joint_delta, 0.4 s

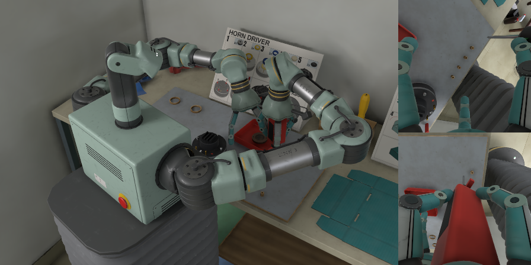R joints 98 37 -82 115 -120 122 58, 429 -148 1053, -1 0 -100, -94 35 1, 41, tips 0 -28 144, 26 13 145, -25 13 145. L joints 85 22 -82 102 -108 84 -46, 456 -47 990, -8 -46 -88, -15 -87 47, 142, tips 0 82 147, 71 -41 146, -71 -41 147. Torso joints 372. Base. Camera -456 -784 1986, 51 57 -64, 71 -70 -5

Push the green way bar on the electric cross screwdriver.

R501500501500501500500485t500524489i466482479m534483480 L501526500498513504470500t500501500i500500500m500500500 B500500500
